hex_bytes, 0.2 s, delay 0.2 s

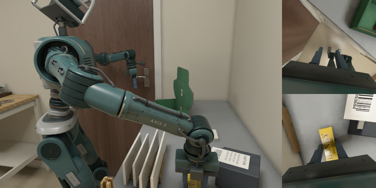R 144 416 472, 5 97 24, 97 1 -22, 41. L -53 272 1226, 10 99 2, 18 0 -98, 40. Base. Camera 434, -1 26 97, 100 4 0

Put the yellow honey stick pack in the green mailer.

8267FE76C800800800AAB800800800800800800A1F800800800
